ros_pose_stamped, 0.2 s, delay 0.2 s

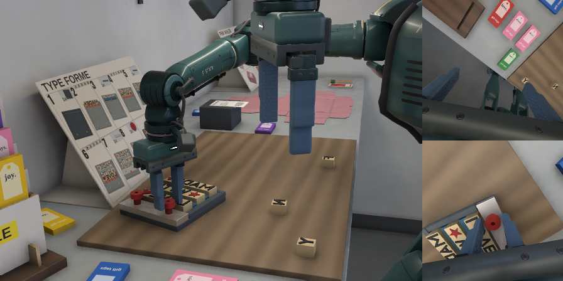R 529 -37 63, 1 1 -100, 70 72 1, 32. L 353 269 289, 0 0 -100, 18 -98 0, 110. Base. Camera 407 775 430, 5 -95 -30, -100 -4 -3
right_pose: {position: {x: 0.5293, y: -0.0370, z: 0.0630}, orientation: {x: 0.376, y: 0.927, z: 0.003, w: 0.001}}
right_gripper: {position: 0.0323}
left_pose: {position: {x: 0.3527, y: 0.2695, z: 0.2886}, orientation: {x: 0.996, y: 0.090, z: 0.000, w: 0.002}}
left_gripper: {position: 0.1100}
base: {forward: 0.0000, left: 0.0000, turn_left: 0.000}

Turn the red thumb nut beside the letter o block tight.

right_pose: {position: {x: 0.5294, y: -0.0369, z: 0.0624}, orientation: {x: 0.154, y: 0.988, z: 0.003, w: 0.000}}
right_gripper: {position: 0.0168}
left_pose: {position: {x: 0.3529, y: 0.2698, z: 0.2887}, orientation: {x: 0.996, y: 0.090, z: 0.000, w: 0.002}}
base: {forward: 0.0000, left: 0.0002, turn_left: 0.000}
